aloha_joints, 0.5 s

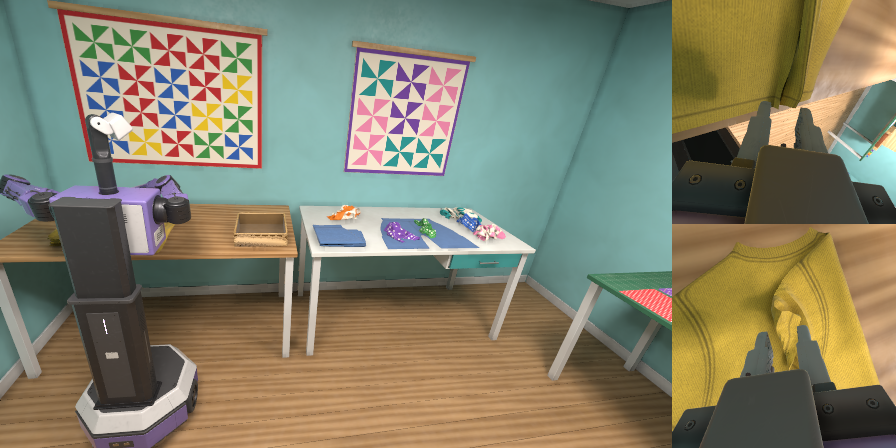R joints 97 -19 61 55 -68 -98 109, 576 78 63, 43 -36 -83, -14 -93 33, 28. L joints 102 56 52 142 70 31 -101, 285 32 51, -3 -66 -75, 9 -75 66, 28. Torso joints 709. Base. Camera -1315 -672 881, 90 -18 -39, -15 -98 9
[1.776, 0.984, 0.904, 2.486, 1.218, 0.537, -1.756, 0.30, 1.701, -0.326, 1.056, 0.957, -1.182, -1.705, 1.897, 0.30, 0.709, 0.000, 0.000, 0.000]

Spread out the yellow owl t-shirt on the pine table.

[1.883, 1.005, 0.888, 2.509, 1.309, 0.662, -1.853, 0.34, 1.798, -0.157, 1.171, 1.188, -1.152, -1.644, 1.863, 0.34, 0.710, 0.000, 0.000, 0.000]
